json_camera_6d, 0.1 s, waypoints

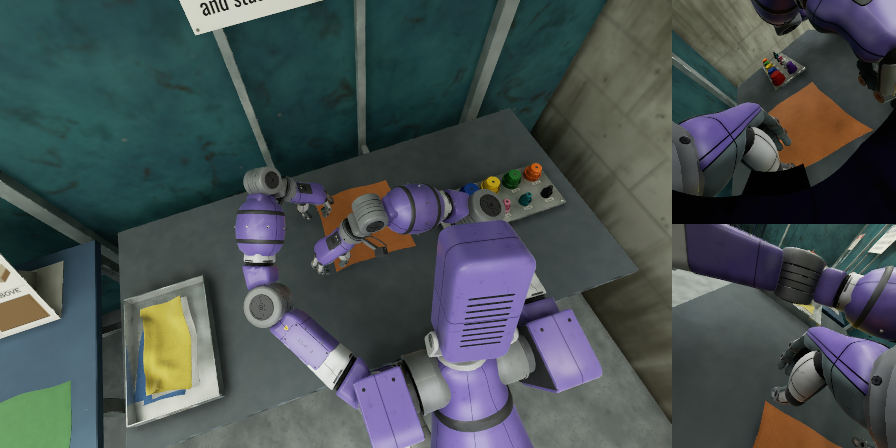R -5 111 947, 8 47 88, -95 30 -7, 28, tips 15 25 125, 24 69 125, 6 68 125, -10 40 66. L -55 -30 1025, 8 46 88, -95 30 -7, 28, tips 15 -25 124, 24 -68 125, 6 -69 125, -10 -41 66. Base. Camera 989, -8 -46 -88
{"right": {"position": [-0.005, 0.111, 0.947], "rotation": [0.297, 0.834, -0.466, -0.952, 0.298, -0.073], "gripper": 0.028, "thumb": [0.015, 0.025, 0.125], "index": [0.024, 0.069, 0.125], "middle": [0.006, 0.068, 0.125], "ring": [-0.010, 0.040, 0.066]}, "left": {"position": [-0.055, -0.030, 1.025], "rotation": [0.292, 0.836, -0.465, -0.953, 0.295, -0.067], "gripper": 0.028, "thumb": [0.015, -0.025, 0.124], "index": [0.024, -0.068, 0.125], "middle": [0.006, -0.069, 0.125], "ring": [-0.010, -0.041, 0.066]}, "base": [0.000, 0.000, 0.000]}

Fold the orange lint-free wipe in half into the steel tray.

{"right": {"position": [-0.005, 0.112, 0.946], "rotation": [0.294, 0.836, -0.464, -0.952, 0.299, -0.064], "gripper": 0.028, "thumb": [0.015, 0.026, 0.125], "index": [0.024, 0.069, 0.125], "middle": [0.006, 0.068, 0.125], "ring": [-0.010, 0.040, 0.066]}, "left": {"position": [-0.056, -0.029, 1.025], "rotation": [0.294, 0.837, -0.462, -0.953, 0.291, -0.078], "gripper": 0.029, "thumb": [0.015, -0.025, 0.124], "index": [0.024, -0.069, 0.125], "middle": [0.006, -0.069, 0.125], "ring": [-0.010, -0.040, 0.066]}, "base": [0.001, -0.009, 0.000]}
